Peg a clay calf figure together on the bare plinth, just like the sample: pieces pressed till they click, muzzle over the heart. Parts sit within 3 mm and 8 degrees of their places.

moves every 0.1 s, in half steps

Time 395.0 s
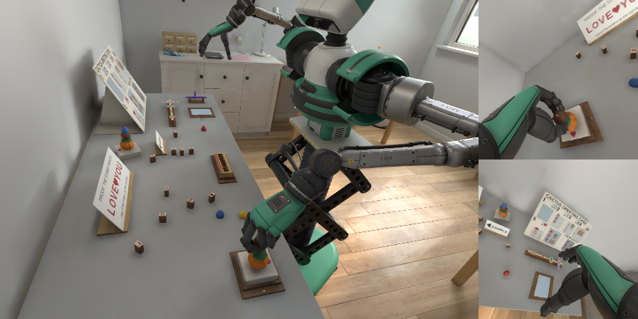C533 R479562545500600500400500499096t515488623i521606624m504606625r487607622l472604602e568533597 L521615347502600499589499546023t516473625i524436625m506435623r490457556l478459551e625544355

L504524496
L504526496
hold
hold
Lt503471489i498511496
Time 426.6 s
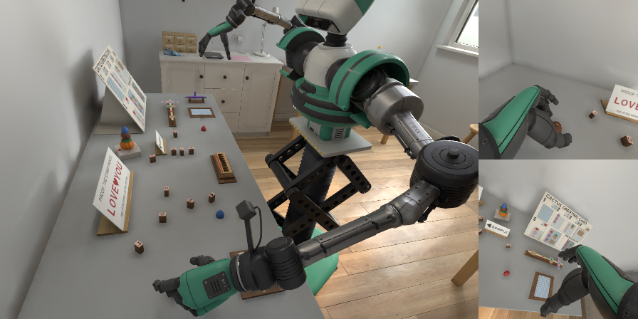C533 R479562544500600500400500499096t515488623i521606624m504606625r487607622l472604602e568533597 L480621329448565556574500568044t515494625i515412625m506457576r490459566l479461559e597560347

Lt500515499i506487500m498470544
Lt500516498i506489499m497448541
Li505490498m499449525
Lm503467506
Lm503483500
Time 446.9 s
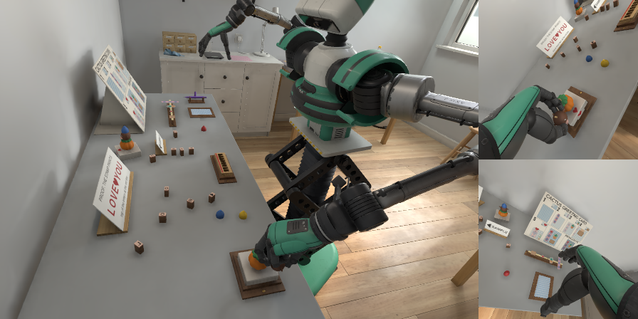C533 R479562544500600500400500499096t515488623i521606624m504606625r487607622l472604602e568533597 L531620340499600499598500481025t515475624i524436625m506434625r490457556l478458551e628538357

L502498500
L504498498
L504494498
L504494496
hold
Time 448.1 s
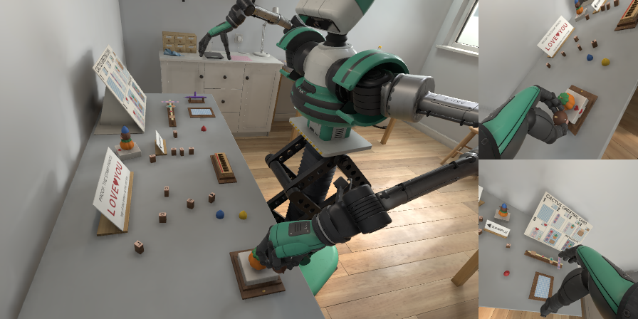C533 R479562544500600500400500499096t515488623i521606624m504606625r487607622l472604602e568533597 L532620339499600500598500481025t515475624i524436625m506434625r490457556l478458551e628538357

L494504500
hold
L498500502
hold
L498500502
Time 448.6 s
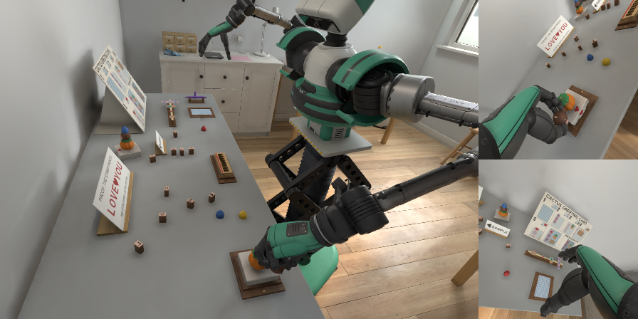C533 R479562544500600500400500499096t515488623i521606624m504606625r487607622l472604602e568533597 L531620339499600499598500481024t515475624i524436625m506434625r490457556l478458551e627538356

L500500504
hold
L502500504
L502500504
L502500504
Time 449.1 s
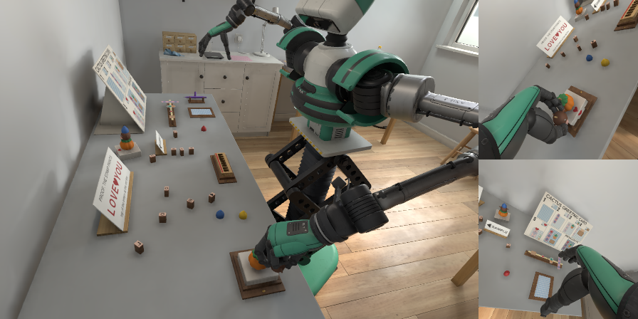C533 R479562544500600500400500499096t515488623i521606624m504606625r487607622l472604602e568533597 L531620340499600499598500481024t515475624i524437625m506434625r490457556l478458551e628538357

hold
hold
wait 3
L498498502
hold
hold
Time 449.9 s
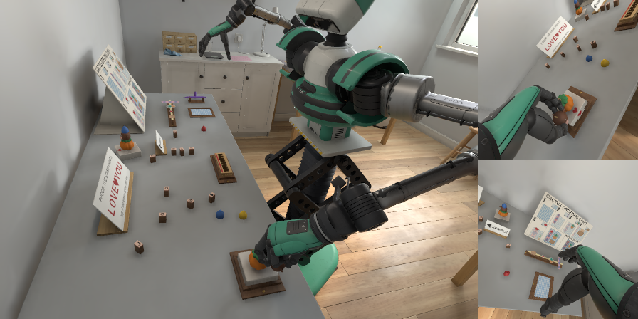C533 R479562544500600500400500499096t515488623i521606624m504606625r487607622l472604602e568533597 L531620340499600500598500481024t515475624i524437625m506434625r490457556l478458551e628538357

L498500502500496500500
L500500504500490500500
L502500506500486500500
L502500506500482500500
L502500506500480498500
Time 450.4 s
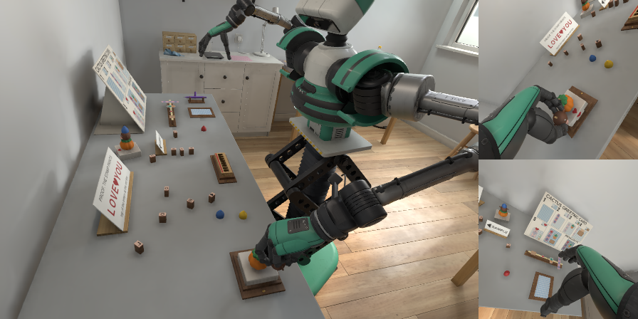C533 R479562544500600500400500499096t515488623i521606624m504606625r487607622l472604602e568533597 L532620341499600499599500489024t515475624i524437625m506434625r490457556l478458551e628536358

L502500506500480498500
L502500506500484500500
hold
hold
hold
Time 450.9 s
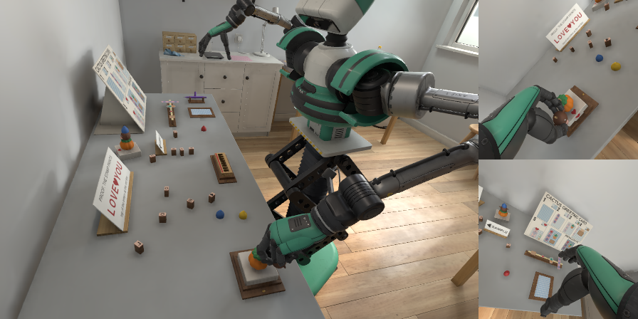C533 R479562544500600500400500499096t515488623i521606624m504606625r487607622l472604602e568533597 L532620342500600499600500500024t515475624i524437625m506434625r490457556l478458551e629533358

L502498498
L506494498
L506482498
L502470500502502500500
L492456504502508500500
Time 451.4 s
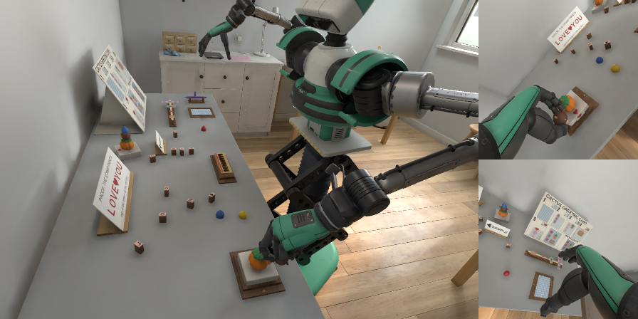C533 R479562544500600500400500499096t515488623i521606624m504606625r487607622l472604602e568533597 L533616342500600500600500499024t515475624i524436625m506434625r490457556l478458551e630532360

L482452509500516500500
L467460515500522500500
L455478520500524498500
L457492520500518500500
L467498513500510500500
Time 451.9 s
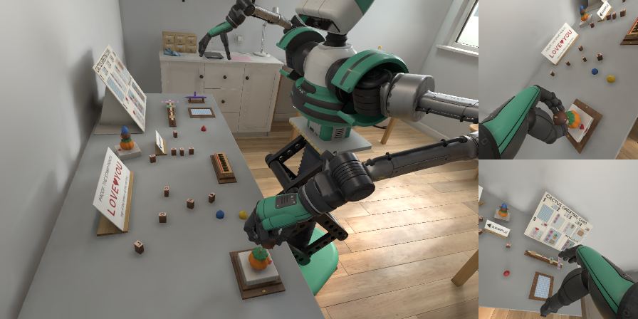C533 R478562544500600500400500499096t515488623i521606624m504606625r487607622l472604602e568533597 L524609346500600500599500483024t515475624i524436625m506434625r490457556l478458551e626536356

L482500509
L494500504500502500500
hold
hold
L500498498
L500500498t502479494i498509498m500509497
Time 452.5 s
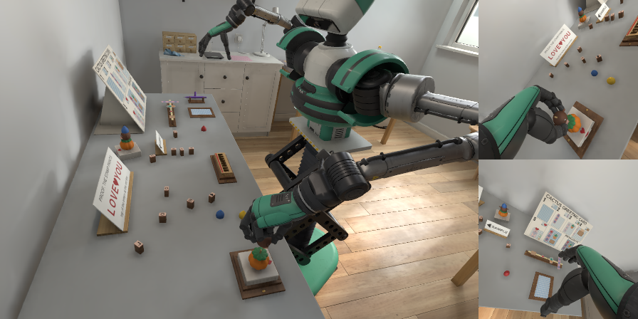C533 R479562544500600500400500499096t515488623i521606624m504606625r487607622l472604602e568533597 L522610346500600500598500482024t515475624i524436625m506434625r490457556l478458551e625536355

L500506498t503472490i498513496m500513495
L500512500500502500500t503471490
L498512500i498515495m500514494
L498512500
L500512500498500498500t501480494i498511497m500510496l500500499
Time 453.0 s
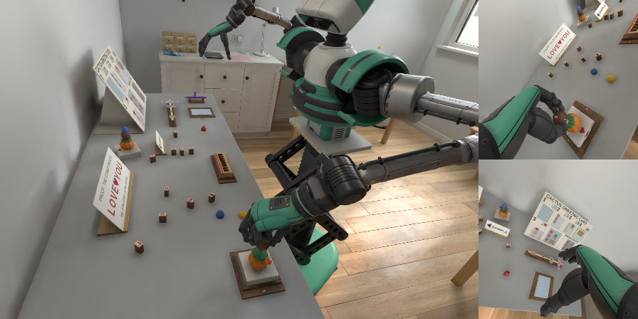C533 R479562544500600500400500499096t515488623i521606624m504606625r487607622l472604602e568533597 L522612346500600500598500481023t516474624i524437625m506434625r490457556l478458551e624537355

L500512500i498510497
L500510500
L500508500
L500506500
L500506500
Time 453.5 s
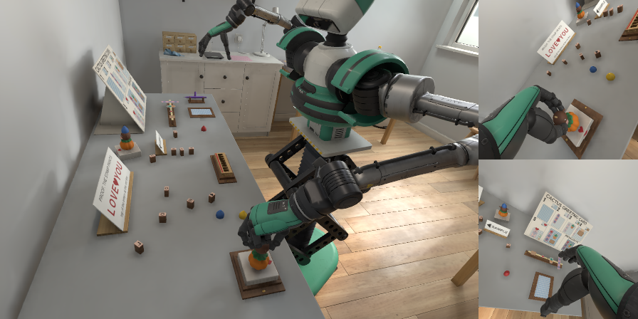C533 R479562544500600500400500499096t515488623i521606624m504606625r487607622l472604602e568533597 L522614346501600499598499481023t515474624i523437626m506434625r490457556l478458550e623537354

L500506500t502478494
L500508498
L500510498t502475492i498512496m500512496
L500510498t502472490i498514495m500513495
L500512498t502471489
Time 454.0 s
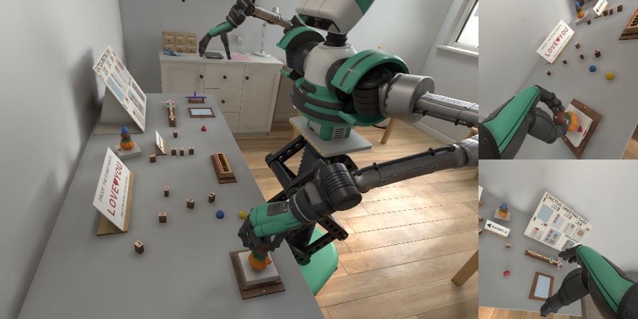C533 R479562544500600500400500499096t515488623i521606624m504606625r487607622l472604602e568533597 L522616346501600499598499481023t516474624i523437625m506435625r490457556l478458550e622537354

L500500498
Lm499513495
hold
hold
hold
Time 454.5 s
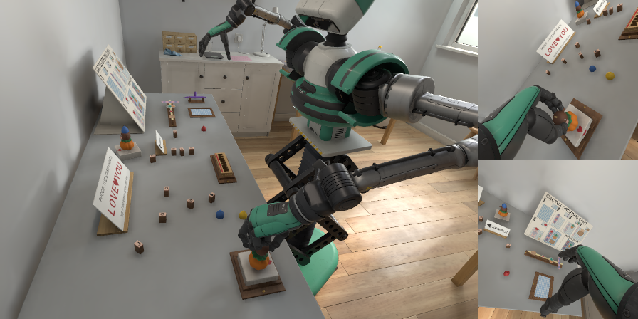C533 R479562544500600500400500499096t515488623i521606624m504606625r487607622l472604602e568533597 L522616346501600499598499481023t516474624i524437625m506434625r490457556l478458550e622537354

hold
Lt501477492i498512496m500512495
L498502500500504500500t501478494i498511497m500511496
L500506500500508500500t501476492i498512496m500512495
L500510500t502472491i498513496m500513495
L500512500t502471490i498514496
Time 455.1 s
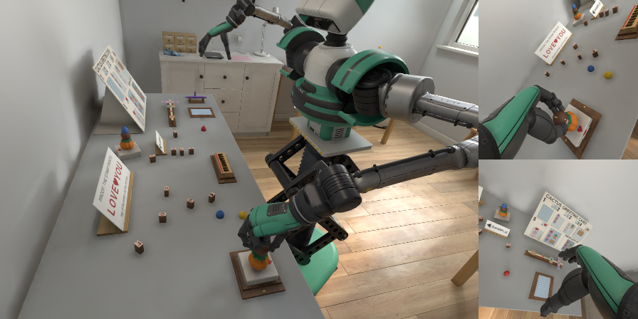C533 R479562545500600500400500499096t515488623i521606624m504606625r487607622l472604602e568533597 L522616346501600499597499477023t516474624i524437625m506435625r490457556l478458550e622538354

L500514500m500513495
L500516498
L500516498
L500518498
hold
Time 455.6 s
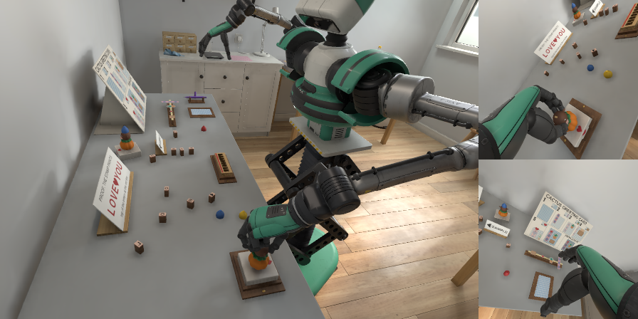C533 R479562545500600500400500499096t515488623i521606624m504606625r487607622l472604602e568533597 L522617346501600499597499477023t516474624i524438626m506435625r490457556l478458550e622538353

hold
L500508500t501479494i498510497m500510497
L500504500t500494499i499503499m500503499
L500502500t500501500i500499500m500499500
L500500500t500501500i500499500
Lt500502500i500498500m500498500
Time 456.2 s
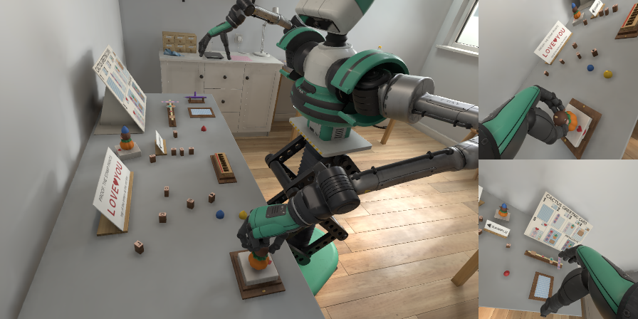C533 R479562544500600500400500499096t515488623i521606624m504606625r487607622l472604602e568533597 L522617346501600499597499477028t516477624i525435626m506433626r490457556l478458550e622538354

L500498500t500502500i500498500m500498500
L500492500t500505500i500492500m500494500r500501502l500501501
L500484500t500509500i499487500m500490500r500502504l500501503
L500470500t500506500i499490499m500492500r500503505l501502506
L502458500r500502506l500500504
L502452500t499500500r500500504l500500502
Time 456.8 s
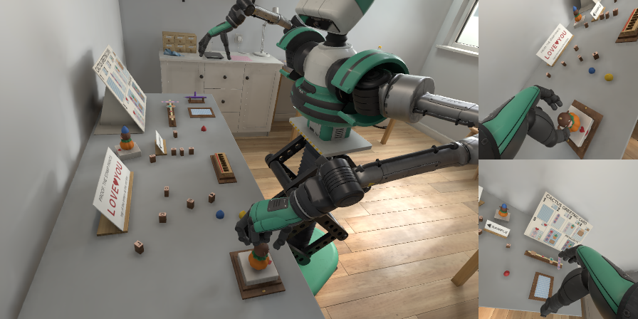C533 R479562544500600500400500499096t515488623i521606624m504606625r487607622l472604602e568533597 L522611346501600499597499477046t516484624i524423625m507423626r490460561l478460555e623537354

L502452500r500499504l500500502
L500460500r500500502
L500468500r500500502
Ll501500502
L500494500r500500501
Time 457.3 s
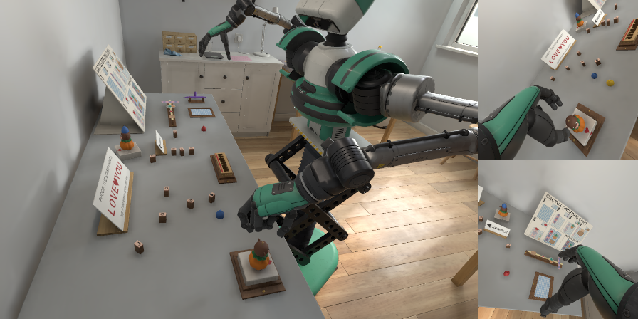C533 R479562544500600500400500499096t515488623i521606624m504606625r487607622l472604602e568533597 L522602346501600499597499478046t515484624i524423625m506423626r490459565l478460558e625536356

L500500500
Ll500501501
hold
L494494510500496502500t500495500i500504500m500505500
L485486529500488502500t501493499i500503500m500504499
L472482551500476502500t500498500i500501500m500502500
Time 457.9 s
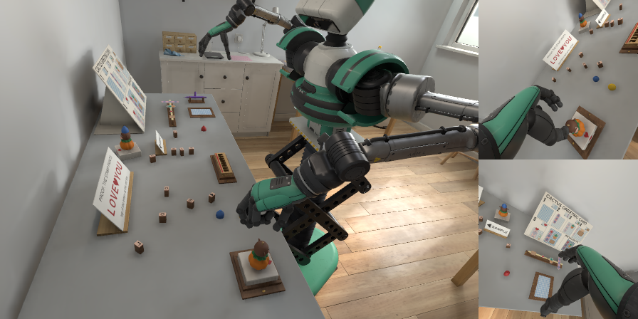C533 R479562544500600500400500499096t515488623i521606624m504606625r487607622l472604602e568533597 L520601349500600499599500483038t515479624i524426625m506426625r490459566l478461560e625535356

L459480574500468502500t500497500i500501500m500502499
L452490588502462500500t501489498i500506499m500507498r500500498l501499498e465510481
L448504592502460500500t500499500i500501500m500501500r500501500l501500500e447530472
L448522588500458500500t500492499i500504500m500504500r500500499l500500499
L452538584500458500500t499506501i500498501m500497501r500500501l500500501
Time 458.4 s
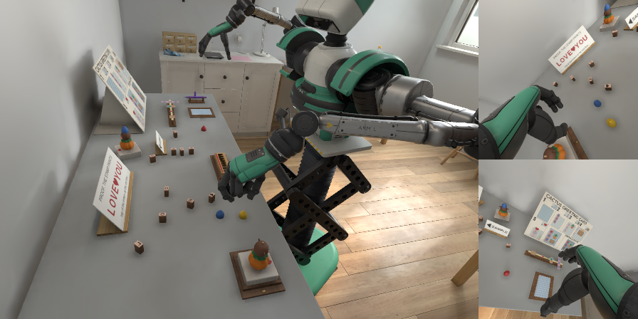C533 R479562544500600500400500499096t515488623i521606624m504606625r487607622l472604602e568533597 L508602371501600499599499516028t515473623i524429625m506430625r490460565l479461559e615539351

L453550578500456502500
L457562570500458502500
L463568560500460502500
L472564547500466502500
L481552535500474500500
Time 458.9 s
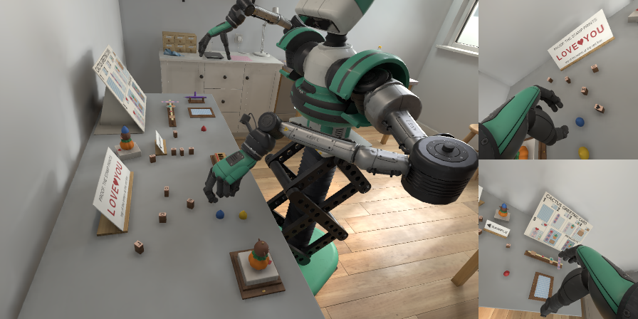C533 R478562544500600500400500499096t515488623i521606624m504606625r487607622l472604602e568533597 L499617386500600500588500547036t515479624i524427626m506428625r490460566l479461559e592558347

L487540523500482500500
L493526512500488500500
hold
hold
hold
L502508500500494500500
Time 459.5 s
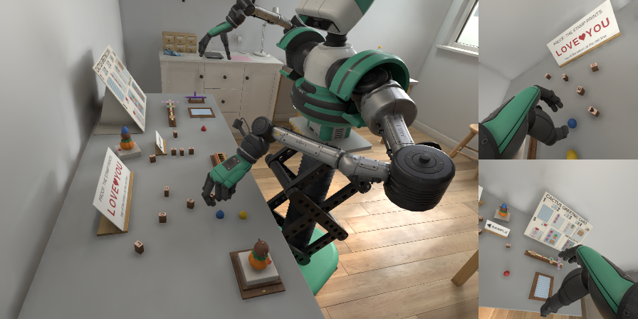C533 R479562544500600500400500499096t515488623i521606624m504606625r487607622l472604602e568533597 L497621388500600500585500553036t515479624i524427626m506428625r490460566l479461559e586564348

L502518502500486500500
L502532502500482500500
L502540500500482500500e484518507
L502542500500488500500
L500534500
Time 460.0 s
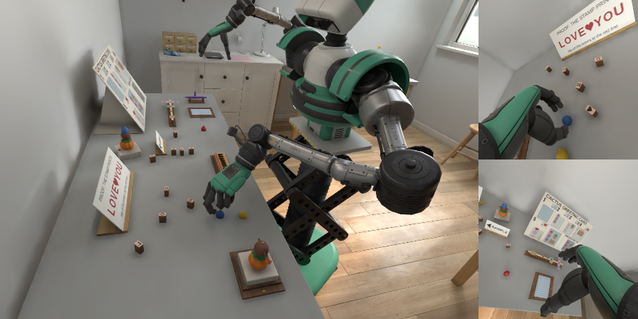C533 R479562544500600500400500499096t515488623i521606624m504606625r487607622l472604602e568533597 L498629389500600500578500563036t515479624i524427626m506428625r490460566l479461559e583568349

L502528500
L500518500
L500508500
L500502500
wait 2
L500502500
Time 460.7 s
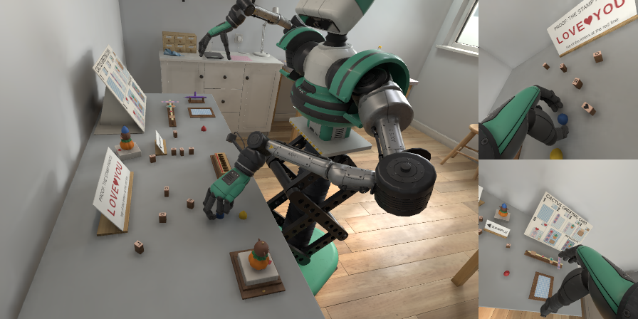C533 R479562544500600500400500499096t515488623i521606624m504606625r487607622l472604602e568533597 L498633389500600500577501563036t515479624i524427626m506428625r490460566l479461559e583570350

L502504500
L502506502
L502506502
L500506500
L500506500
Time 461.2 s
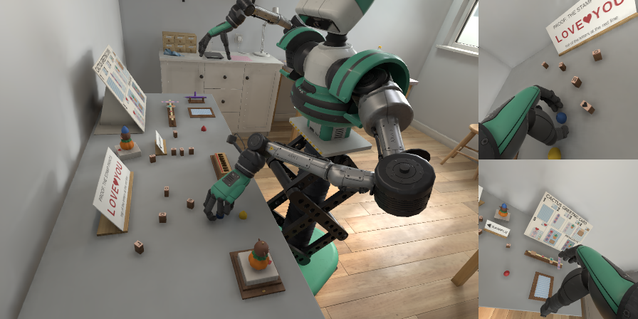C533 R479562544500600500400500499096t515488623i521606624m504606625r487607622l472604602e568533597 L498635389500600500577501563036t515479624i524427626m506428625r490460566l479461559e583570350

L500504500
L500504500
L500500500
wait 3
Lt501501501
hold
hold
L500500500
Lt501496500i500504500m500503501
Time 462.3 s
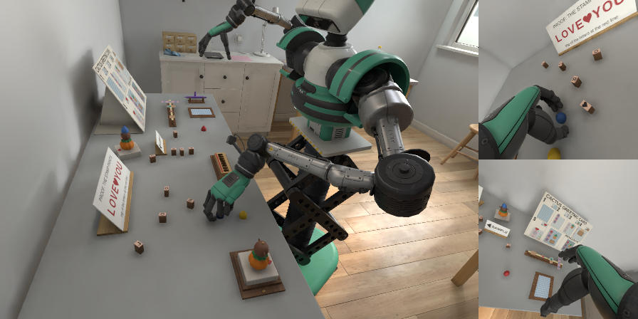C533 R479562544500600500400500499096t515488623i521606624m504606625r487607622l472604602e568533597 L498635389500600500578500563036t515479625i524427626m506428625r490460566l479461559e583570350

Lt500494500i500506500m500504501
Lt500493500m500505500
Lt500494500i500506500m500506500
Lt500494500i500506500m500506500
Lt500494500i500506500m500506500
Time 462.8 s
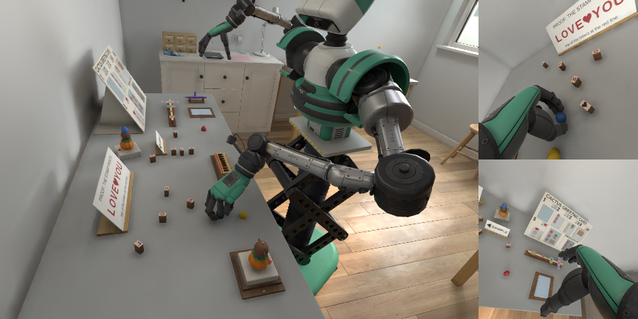C533 R479562544500600500400500499096t515488623i521606624m504606625r487607622l472604602e568533597 L498635389500600500578500563022t515472625i524436626m506435626r490460566l479461559e583570350

Lt500493499i500506499m500506499
Lt500497499i500506500m500501499
Lt500498499i500505500
Lt500492498i500501499m500503499
Lt501487497i499502498m500506498r500500498l500500498
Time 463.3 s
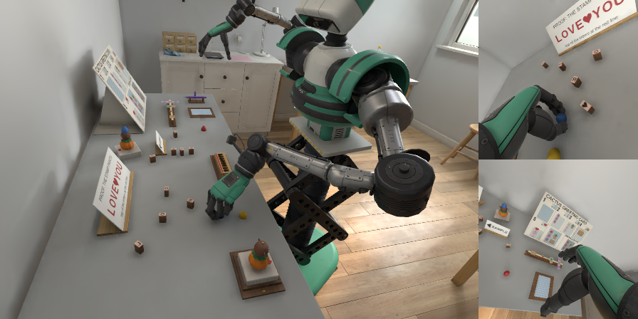C533 R479562544500600500400500499096t515488623i521606624m504606625r487607622l472604602e568533597 L498635389500600500577500563017t515471625i524441626m507437625r490460566l479461559e583570350

Lt501485496i499503498m499507498r500500497
L500498500t501488497m499506498l501500497
L500492500t501489497r500500497
L500482500r500500497l501499498
L500466500l500500498
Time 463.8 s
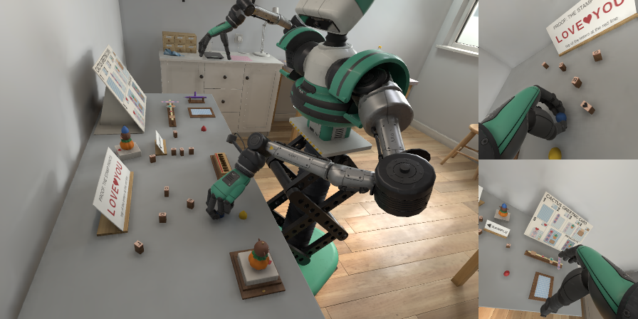C533 R479562544500600500400500499096t515488623i521606624m504606625r487607622l472604602e568533597 L498634389500600500577500563015t515469625i524440625m506437626r490460562l479460556e583570350

L500454500i499505499r500500497l500500498
L502450500t501489497m500507498l500500498
L500452500r500499497l500499498
L500458500t501488497i499505498l500499498
L500468500500500498500
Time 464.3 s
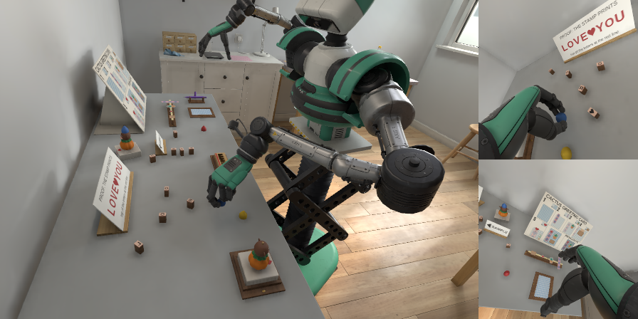C533 R479562544500600500400500499096t515488623i521606624m504606625r487607622l472604602e568533597 L498622389499600500577501563015t515469625i524440625m506438626r490459558l479459553e583566349

L500482500m500507497r499499498l500499498
Li499505498
Lt500487496
Lr500498499
hold
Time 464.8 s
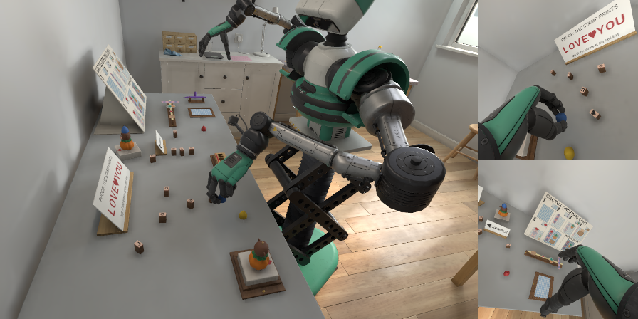C533 R479562544500600500400500499096t515488623i521606624m504606625r487607622l472604602e568533597 L498620389500600500577500563015t515469625i524440625m506438626r490458556l478458551e583566349

L506488492
L513472479
L522452461
L532438447500502500500
L537430436
